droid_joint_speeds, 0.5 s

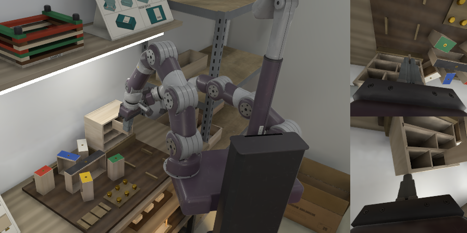R joints -33 67 8 45 -94 -37 74, 585 311 235, 24 87 -43, -96 27 0, 0. L joints 21 16 23 105 -8 27 29, 422 345 200, 13 12 -98, -69 73 -1, 4. Torso joints 761. Base. Camera -866 490 1042, 83 -23 -51, -22 -97 8

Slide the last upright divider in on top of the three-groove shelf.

[0.00, 0.00, -0.01, 0.00, -0.01, 0.00, 0.02, 1.00, 0.02, 0.06, -0.02, -0.08, 0.02, 0.04, -0.04, 1.00, 0.000, 0.000, 0.000, 0.000]
